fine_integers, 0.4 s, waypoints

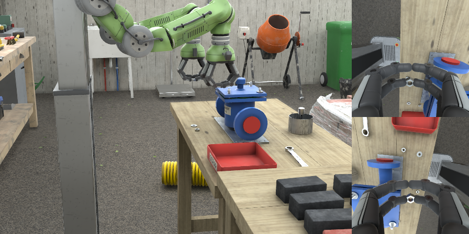R 371 -109 988, 1 1 -100, -99 -12 -1, 0, tips 18 -10 128, 18 4 126, -18 14 130, -18 -14 130. L 326 161 964, 0 -1 -100, 100 4 0, 0, tips 18 9 128, 18 -5 126, -18 -15 130, -18 13 130. Base. Camera 1 -1634 1315, 14 95 -26, 99 -14 -1
37131,-10935,98807,-23350,20781,-27,0,1827,-951,12767,1842,442,12629,-1842,1405,13012,-1842,-1390,13018,32568,16131,96362,21740,22619,-59,0,1837,938,12752,1842,-470,12631,-1842,-1466,12969,-1842,1325,12989,0,0,0

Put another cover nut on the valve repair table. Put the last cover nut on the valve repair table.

31805,-12314,91631,-22197,22178,-7,22,1826,-837,12678,1842,281,12542,-1842,340,12437,-1842,-324,12446,31835,16791,88699,22242,22129,62,0,1837,873,12667,1842,-361,12527,-1842,-499,12488,-1842,385,12528,-18,8,2
